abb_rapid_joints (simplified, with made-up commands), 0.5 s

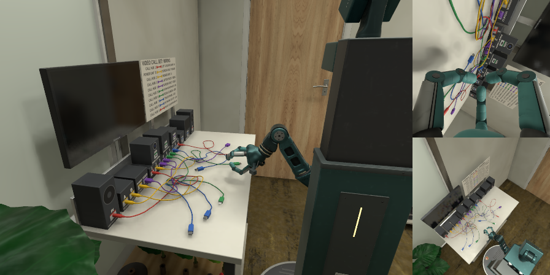R joints -84 0 146 6 -113 13, 118 405 94, 14 94 -32, 23 29 93, 21, tips 0 -18 136, 16 9 137, -16 9 136. Torso joints 547. Base. Camera -777 282 535, 91 22 -35, 23 -97 -1
MoveAbsJ [-84.1,-0.4,145.8,5.7,-113.4,12.5], v10, fine, tool0;
g_MoveTo 20.6;
Set_thumb [0.0,-18.5,136.4];
Set_index [16.2,9.3,136.7];
Set_middle [-16.2,9.4,136.3];
Set_torso [546.7];
Set_base [0.0,0.0,0.0];

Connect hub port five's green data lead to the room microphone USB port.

MoveAbsJ [-82.9,-1.1,143.8,26.4,-108.5,41.6], v200, fine, tool0;
g_MoveTo 20.5;
Set_index [16.5,9.3,136.9];
Set_middle [-16.1,9.7,136.8];
Set_base [0.2,0.0,0.0];
